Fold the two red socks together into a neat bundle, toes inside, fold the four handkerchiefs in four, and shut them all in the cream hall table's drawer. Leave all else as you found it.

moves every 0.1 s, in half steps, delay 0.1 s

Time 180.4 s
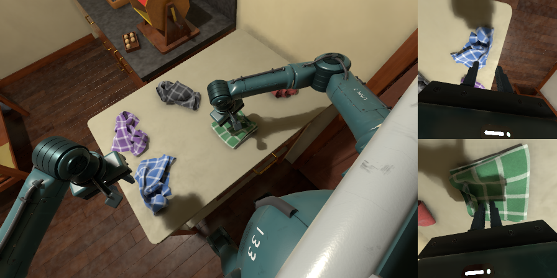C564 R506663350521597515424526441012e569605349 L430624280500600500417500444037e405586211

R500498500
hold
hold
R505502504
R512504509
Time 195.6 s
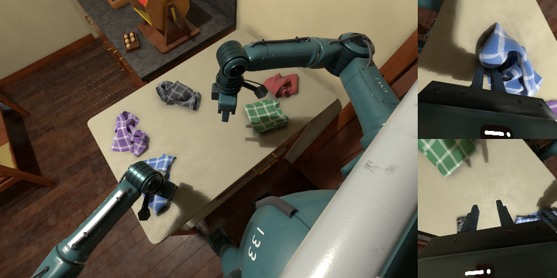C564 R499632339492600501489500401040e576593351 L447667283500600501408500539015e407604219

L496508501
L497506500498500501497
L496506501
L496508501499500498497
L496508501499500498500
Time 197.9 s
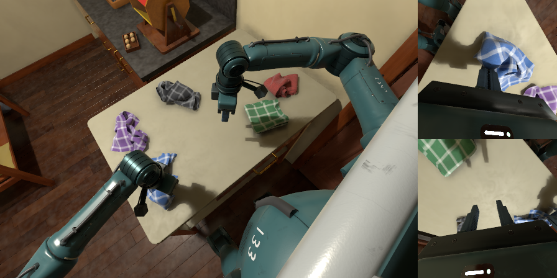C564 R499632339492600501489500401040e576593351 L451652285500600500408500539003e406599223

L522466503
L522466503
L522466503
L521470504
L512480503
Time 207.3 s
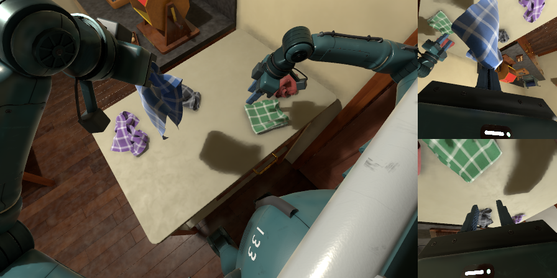C564 R519631354458591506480497402040e615596342 L462566321507582556405488529003e417565244

R482498499498490514500 L494498502496478482500
R480498498498490514500 L494498502496478482500e501494494
R480500498500490513500 L492498503496480482500
R480498498500490513503 L494496502498478484500
R482496499500490513500e502498499 L494496502498478484500
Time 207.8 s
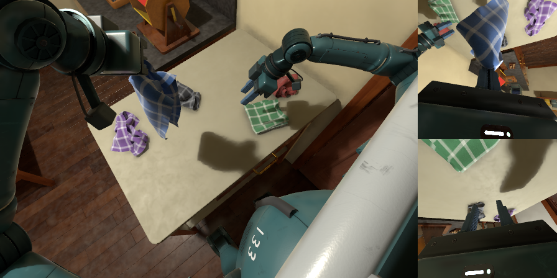C564 R514631353447585500491494401040e615598341 L460565322509583555400505509003e417564243

R482498499500488513500 L494498502498478484500
R482498499500488513500 L493498501496478482500
R480500498497490512500 L494498502496480482500
R480498498497490512500 L494498502498480484500
R480498498500490513500 L494498502498478484500
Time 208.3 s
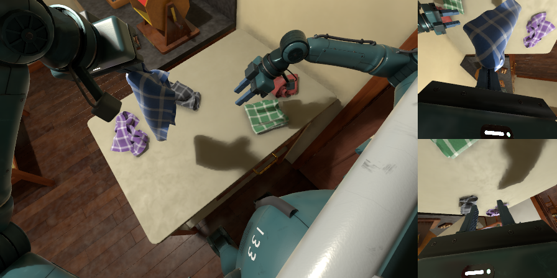C564 R508630353438578493502493400043e615599341 L458564322510583555403520488003e417564243

R482498496500488513500 L492496503496478482500
R482498496498488514500 L492496503496478482500
R482498499500490513500 L494498502496478485500
R482498499500490513500 L494498502498478484500
R482496496500490513500 L494496502496478482500
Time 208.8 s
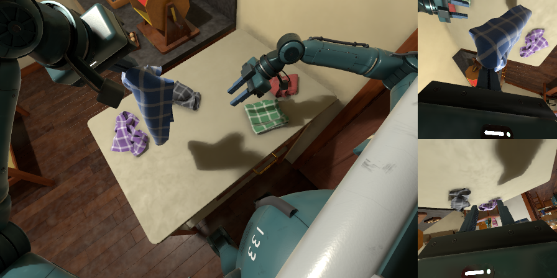C564 R503630352430570486513493401043e614601341 L457564323511583554412533467003e417564243

R482496496497490512500 L493496501496478482500
R483498498497490512500 L494496502498480484500
R482498499500490513500 L494498502498478484500
R482498496500488513500 L492498503496478482500
R483496498500488513500 L492498503496478482500
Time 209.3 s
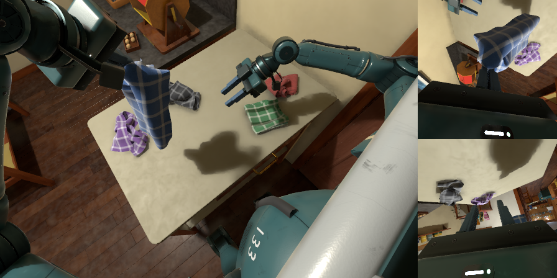C564 R498629351424561478524494403043e612605342 L455563323513583554427545449003e416564243

R483498498500490513500 L494496502498478484500
R482498496500490513500 L494496502498480484500
R482498496497490512500 L494496502496478482500e499494493
R482498499497490512503 L494498502496478482500
R483496498500488513500 L491498502498478484500
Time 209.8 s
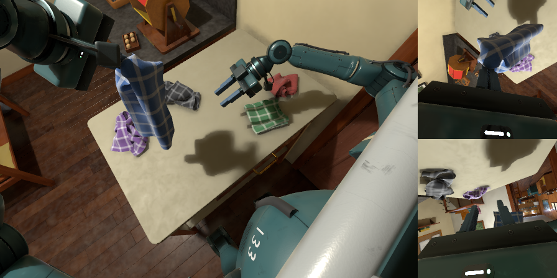C564 R493628351420551469534496406043e608609342 L453562324515582555447553434003e416564242

R485496497500488513500e482510504 L491498502498478484500
R483498498500490513500 L492498503496478482500
R483498498499492511500 L495498504496480485500
R490500497498494507500 L498498501498488491500
hold
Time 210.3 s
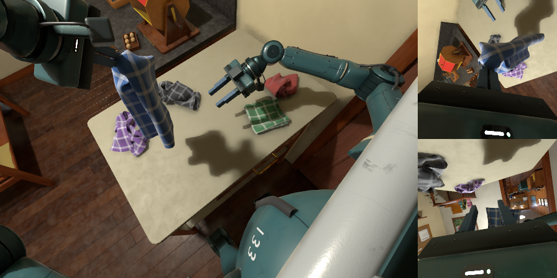C564 R489628350418542461543500410046e603613343 L451562325516582555468557424003e416564241

R500498500
L500500500
hold
hold
hold
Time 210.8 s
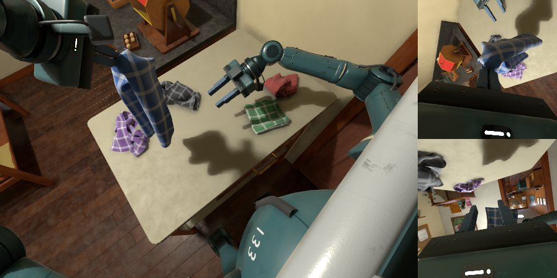C564 R489628350418542460543499410046e603613343 L451561325516582555469557424003e416564241

hold
hold
hold
hold
hold
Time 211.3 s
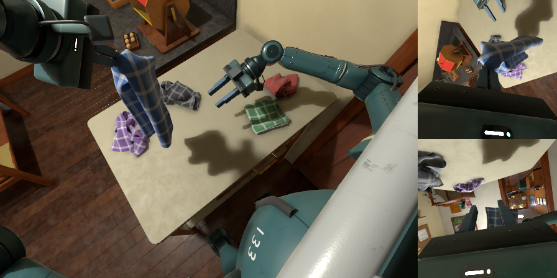C564 R489627350418542460543500410046e603613343 L451561325516582555469557424003e416564241

hold
hold
hold
hold
hold
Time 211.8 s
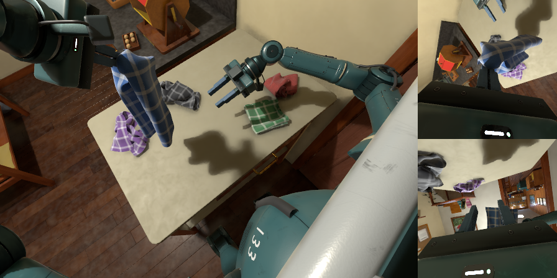C564 R489627350418542460543500410046e603613343 L451561325516582555469557424003e416564241

hold
hold
hold
hold
hold
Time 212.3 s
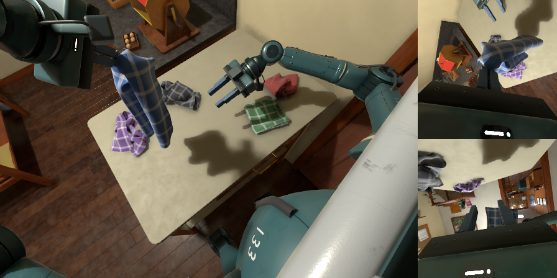C564 R489627350418542460543500410046e603613343 L451561325516582555469557424003e416564241

hold
hold
hold
hold
hold
hold
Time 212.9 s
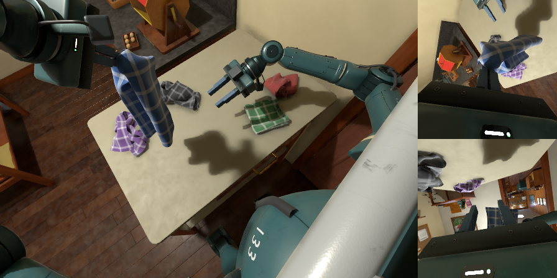C564 R489627350418542460543500410046e603613343 L451561325516582555469557424003e416564241

hold
hold
hold
hold
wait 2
R496498498 L500500497501506504500
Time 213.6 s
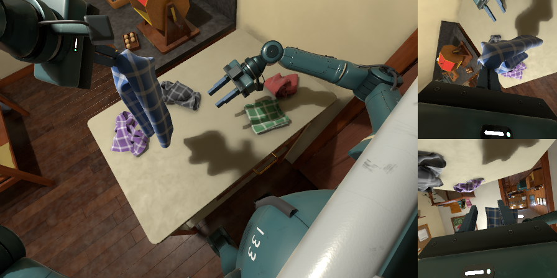C564 R489627350418542460543500410046e603613343 L451561325516582555469557424003e416564241

R490496497502498499500 L500500497502514509500
R488494494502496499500 L500500497504518512500
R489494496 L500500497503518513500
R489494496502498499500 L500500497503518513500
R489494496502496499500 L502500496504518512500
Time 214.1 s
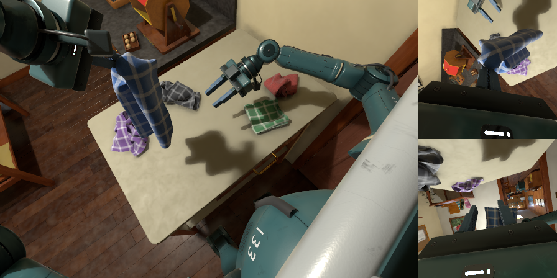C564 R487626349419542459545500411046e600613344 L451561324516582555454555431003e416564241

R489494496 L499500496504518512500
R489496496500498500497 L499500496501516512500
R489496496500498500500 L500500497501516512500
R489494496502498499500 L502500496504518512500
R489494496502496499500 L499500496504518512500
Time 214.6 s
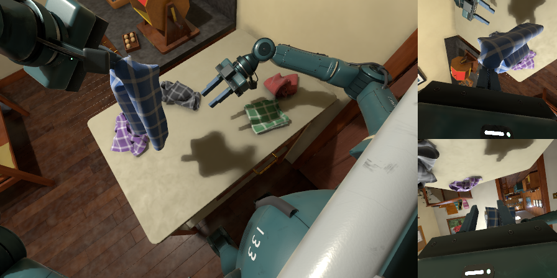C564 R484625348421543457547500412043e597613345 L452561323516582555437552441003e415564241

R488494494 L499500496503518513500
R489494496499498498500 L500500497503518513500
R489494496500498497500 L503500498504518512500
R489494496502498499500 L500500497503516510500
R489494496500498500500 L499500496503516510500
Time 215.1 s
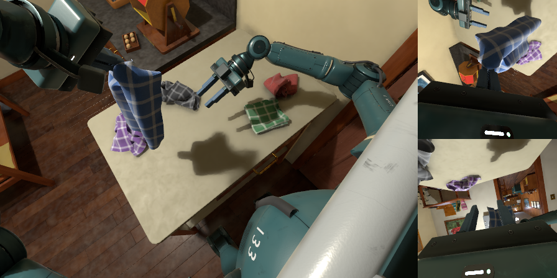C564 R481623346422545456550500413043e593612346 L452561322516582555423545455003e415565241

R489494496500498500500 L500500497503518513500
R489494496502496499500 L502500496503518513500
R489494496 L502500496504516512500
R489494496500498500500 L499500496503516510500
R489494496500498500500 L499500496501518512500
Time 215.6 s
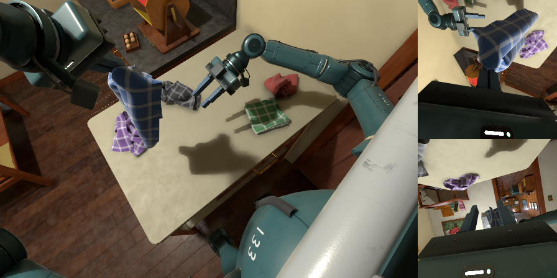C564 R478621345424545454552500415043e589612347 L452561321516582555412537470003e415566240

R489494496502498499500 L500500497503518513500
R489494496502496499500 L500500497504518512500
R489494496500496500497 L500500497504516512500
R489494496500498500500 L500500497503516513500
R489494496502498499500 L502500496503518513500
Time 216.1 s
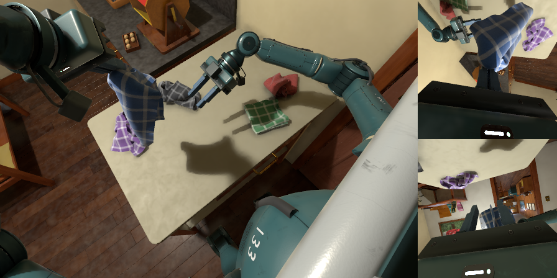C564 R475620344425546452554501416040e586611348 L452561320516582555405528486003e415566240

R489494496 L501500494503518510500
R489496496500498497500 L499500496503516510500
R493498498
L500500500500504503500
hold
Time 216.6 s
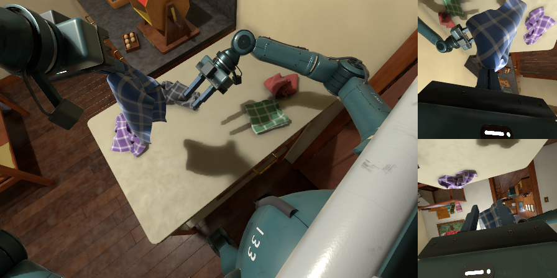C564 R472619343427547451556500417040e582610348 L452561319516582555402520499003e414566240

L500500500500500500500
hold
hold
hold
hold
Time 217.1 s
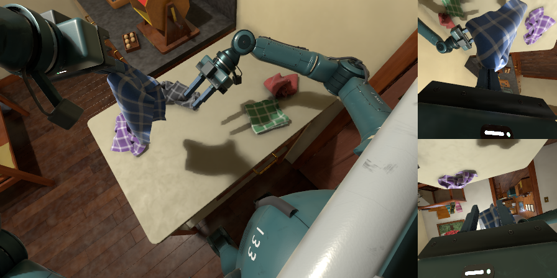C564 R472619343427547451556500417040e582610348 L452561319516582555402520499003e414566240

hold
hold
hold
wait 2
R490494490498502504500e498498501
R480490480496502508500e496500501 Le499496496
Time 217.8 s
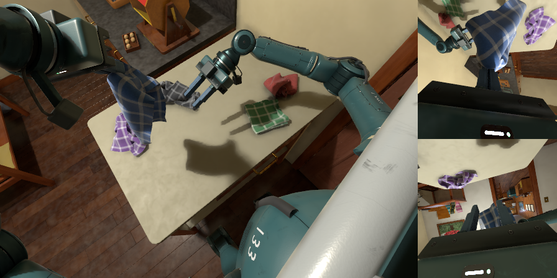C564 R472619343426547451555500417040e582610348 L452561319516582555402520499003e414566240

R474488477496504508500
R474490477495504506497
R476490478495504506500
R476488478495504506500
R474488477496504508500
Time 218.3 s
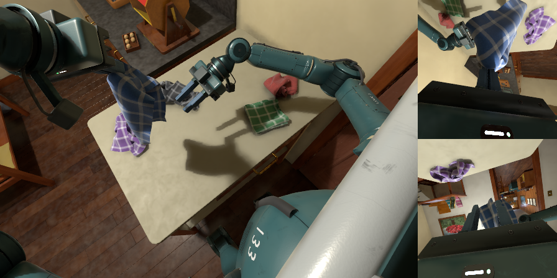C564 R465616337422540452552500415037e580611348 L452561319516582555402520499003e414566240

R474490477496504508500
R474494480496504505500
R474496480496504505500
R475502481
R474510482498500501497
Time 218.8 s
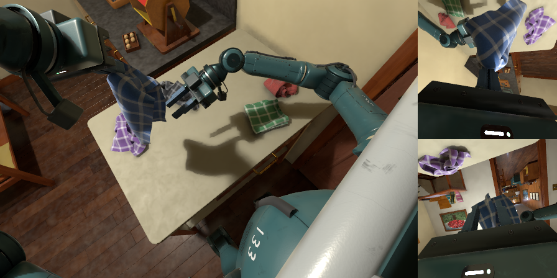C564 R458614331418534454549500413037e576613348 L452561319516582555402520499003e414566240

R471512485500500500497
R472512486
R473510485e477496500
R475510484
R484506492
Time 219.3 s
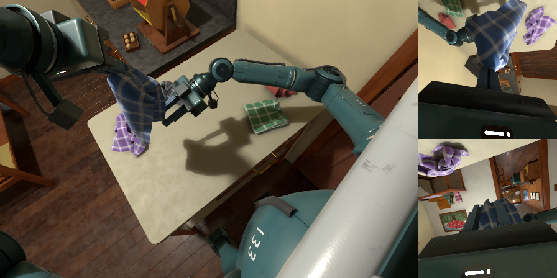C564 R451617327418534453550500413034e570614347 L452561319516582555402520499003e414566240

hold
R500500500
hold
R500500500500500500492
hold
hold
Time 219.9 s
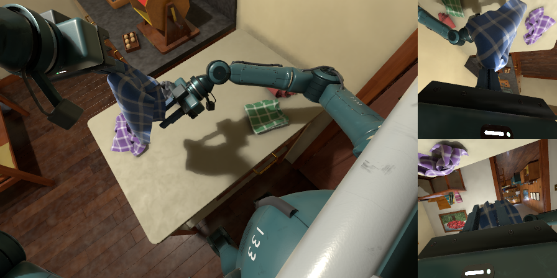C564 R450617326418534453550501413031e568614347 L452561319516582555402520499003e414566240

hold
R500500500500500500491
hold
R500500500500500500492
hold
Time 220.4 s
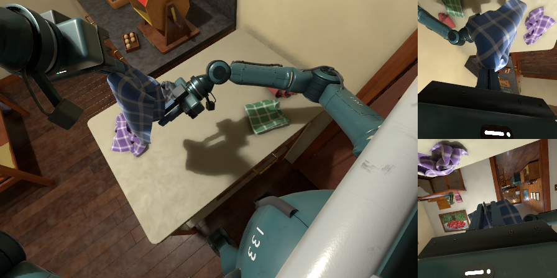C564 R450617326418534453550500413017e568614347 L452561319516582555402520499003e414566240

R500500500500500500495
hold
hold
hold
hold
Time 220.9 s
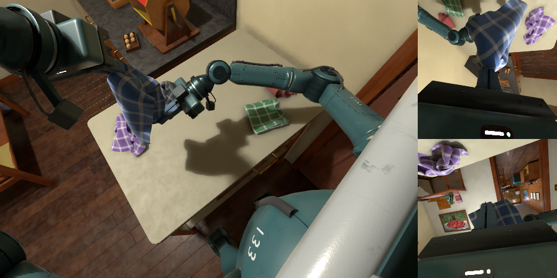C564 R450617326418534453550500413002e568614347 L452561319516582555402520499003e414566240

hold
hold
hold
R511490507504500495500 L497502500503504500500
R522478516506498488500 L496502498504510502500
R528470519507498487500 L493502498503512500500
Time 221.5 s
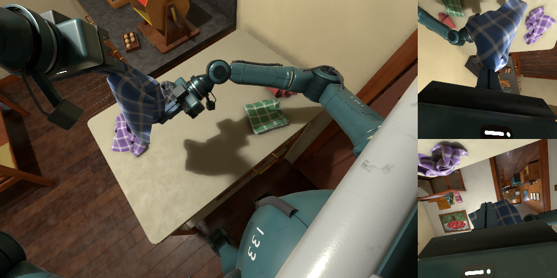C564 R450617327419535454550501413002e568613347 L452562319516582555402519500003e414566239

R526470518507498487500 L493504498503510500500
R526472518509498485500 L492504496504510502500
R526472518509498485500 L492504496502512503500
R526472518507498487500 L493504498501512502500
R528472519507498487500 L493504498503510500500
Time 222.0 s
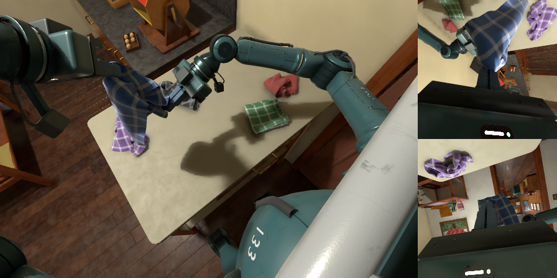C564 R458609331425549456551501414002e571603350 L450562318521580556402518511003e413569238

R525472519507498487500 L493504498504510502500
R526472518506498485500 L492504496504510502500
R526472518507498487500e505458504 L492504496503510500500
R525472519509498485500e504460502 L493504498501512502500
R521468514515500486500e500458500 L494508499502512503500
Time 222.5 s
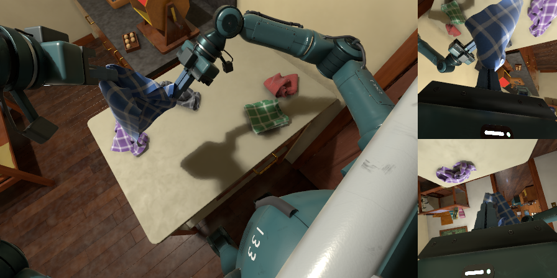C564 R465601337432561458552500415002e572593351 L448563318526579556404517521003e411572236

R516466511520502487500 L493512501504512505500
R515460509523504487500 L492514499504512505500
R513460507521504488500 L493514501504512505500
R513462507521502488500 L493514501504512505500
R513462510523502487500 L493514501504512505500
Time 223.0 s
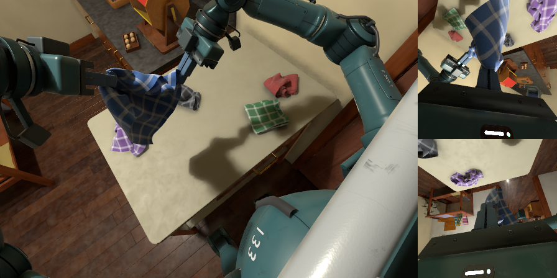C564 R470591340440574471551508414002e571581351 L446567318530578555406512533003e410575235

R513462510523502487500 L493514501502512503500
R513460510521504488500 L493514501502512503500
R515460509521504488500 L493514501504512505500
R515460509523504490500 L493516501504514505500
R515460509521502488500 L493516501504514505500
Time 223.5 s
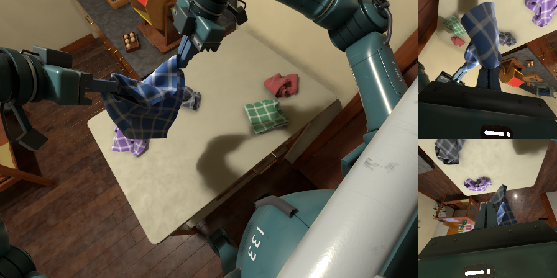C564 R473580342448585490550520416002e568569348 L444570318533577554410508544003e409578234

R513460510523502487500e491452482 L493514501504512505500
R513460510523502487500 L493514501504512505500
R515458509521504488500 L493514501505512504500
R515458509521504488500 L493514501505512504500
R513462510521502488500 L493514501502512503500
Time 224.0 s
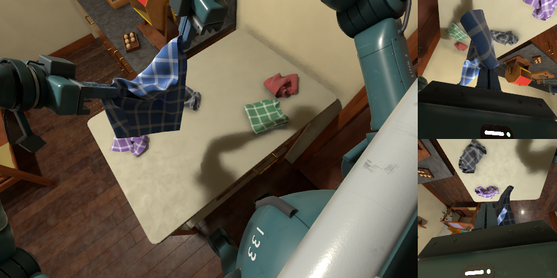C564 R477569345458590509551532420002e565557344 L442574318537577553416502555003e408582233

R508476507515502493500
R504492502 L500504500
hold
R500500500 L500500500
hold
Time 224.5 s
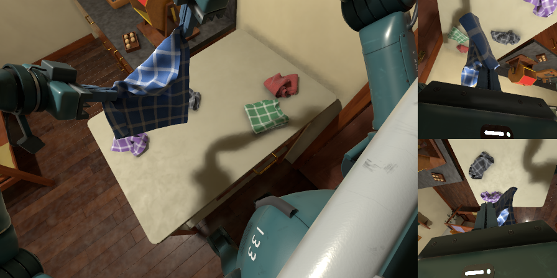C564 R479564346463591519551537423002e564552341 L441576318538576552419500559003e408583233

hold
hold
hold
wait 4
L500500500501500502509
hold
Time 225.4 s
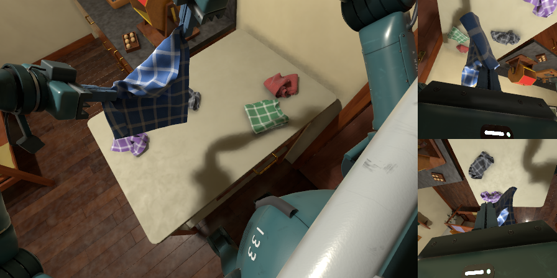C564 R479564346463591519551537423002e564553341 L441576318538576552419500559003e408583233

hold
hold
L500500500500500500508
hold
hold
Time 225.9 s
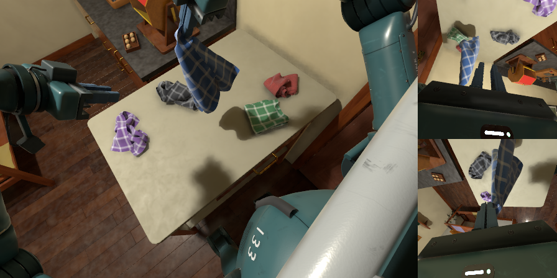C564 R479564346463591519551537423002e564553341 L441576318538576552419500559020e408583233

hold
hold
hold
hold
hold
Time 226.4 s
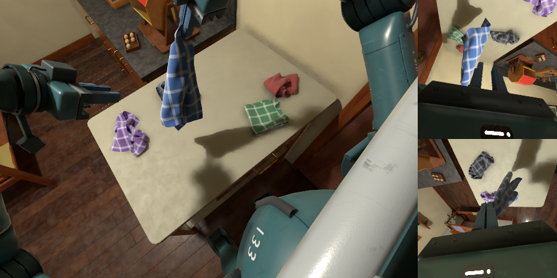C564 R479564346463591519551537423002e564553341 L441576318538576552419500559020e408583233

hold
hold
hold
hold
hold
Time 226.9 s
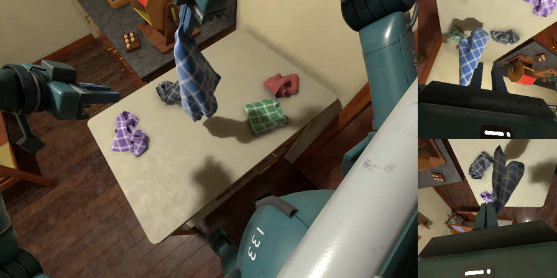C564 R479564346463591519551537423002e564553341 L441576318538576552419500559020e408583233

hold
L491484489500500500509
L483470478500500500516
L480466475
L481476479500502497500
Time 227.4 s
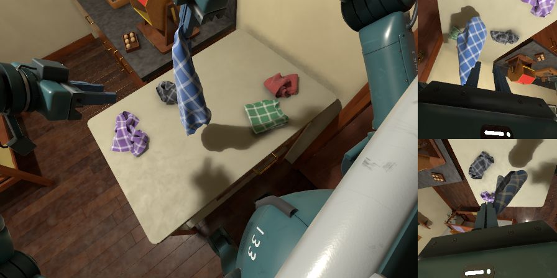C564 R479564346463591519551537423002e564553341 L440573316538576552419500559034e408582232

L483506488504508495500
L486534495508512494500
L487546500509512493500e491534472
L488546501508512491500e492536473
L486546501508512491503
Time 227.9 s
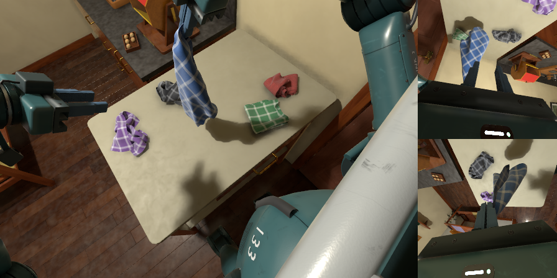C564 R479564346463591519551537423002e564553341 L435576313545572553424500565036e406586227

L486546501509512493500
L486546501509512493500
L487546500509514493500
L487546500507512492500
L488546501507512492500
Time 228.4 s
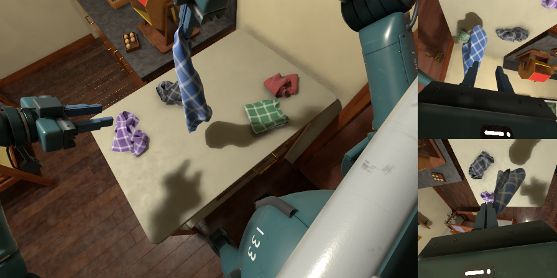C564 R479564346463591519551537423002e564553341 L432588313557563553432500573039e406596222

L494544502507510492500
L502544506507508492500
L509546508505508494500
L516546511504506495500
L517544512504504495500
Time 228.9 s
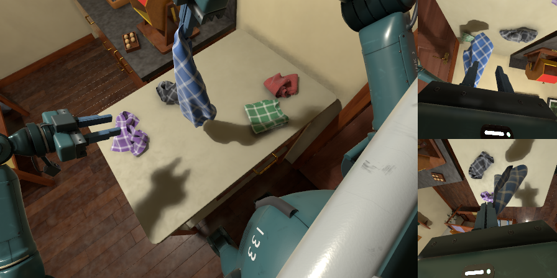C564 R479564346463591519551537423002e564553341 L431601314566555551439500579039e407605220

L517546512505506496500
L516546511504506495500e506522498
L516546511504504495500e506520498
L516546511505504494500e507524499
L517542509504506495500
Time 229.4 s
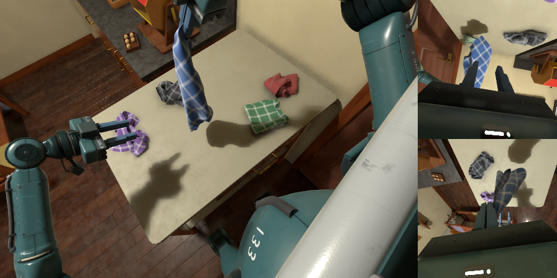C564 R479564346463591519551537423002e564553341 L435613317571550550442500582039e409612220

L511526507
hold
L500500500
hold
hold
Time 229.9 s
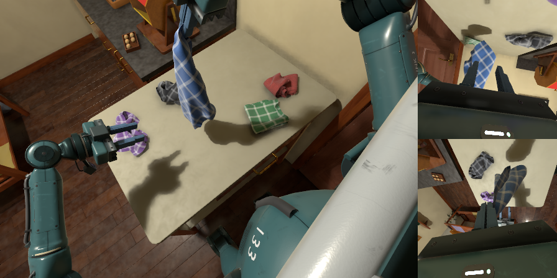C564 R479564346463591519551537423002e564553341 L438619319573547549444500583039e410615220

hold
L500500500502500499500
hold
hold
hold
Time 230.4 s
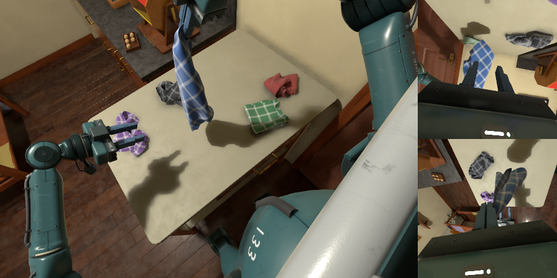C564 R479564346463591519551537423002e564553341 L438619319573547549444499583039e410615220

hold
hold
hold
hold
hold
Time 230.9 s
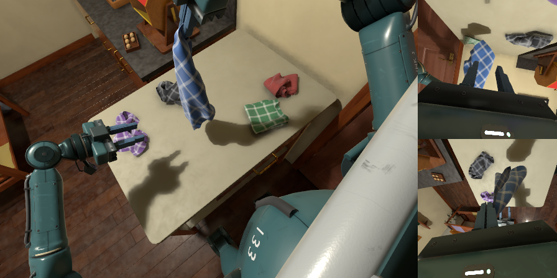C564 R479564346463591519551537423002e564553341 L438619319573547549444499583039e410615220

hold
hold
hold
hold
hold
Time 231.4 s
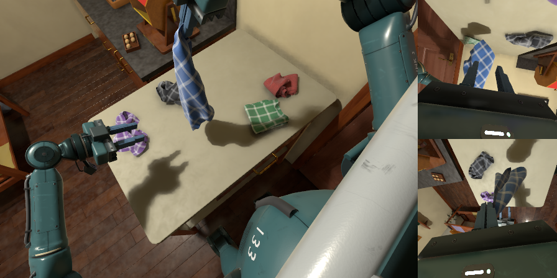C564 R479564346463591519551537423002e564553341 L438619319573547549444499583039e410615220

hold
hold
hold
R500500500498502501500
R500500500497508502500
R500500500494514502500
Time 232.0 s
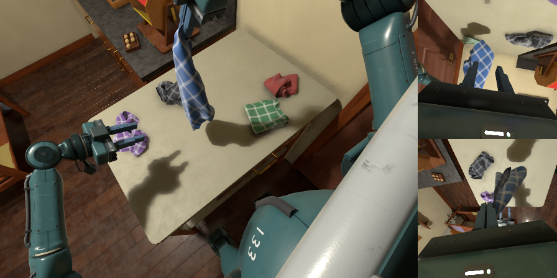C564 R479564346463591519551537422002e564553341 L438619319573547549444499583039e410615220

R500500500491520505500
R500500500488528507500
R500500500486536508500
R500500500483542508500e505492496
R500500500480548510500
